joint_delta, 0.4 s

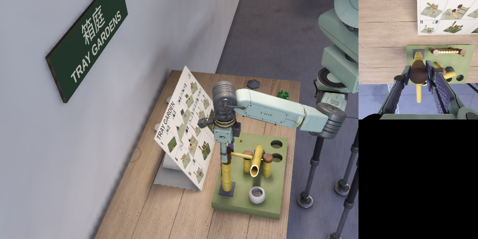R joints -54 117 74 65 71 115 17, 755 161 1094, 0 0 -100, -59 -81 0, 34. Torso joints 589. Base. Camera 1095 949 2091, -18 -70 -69, -94 33 -10

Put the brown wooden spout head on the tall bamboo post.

R494492501515501492494467
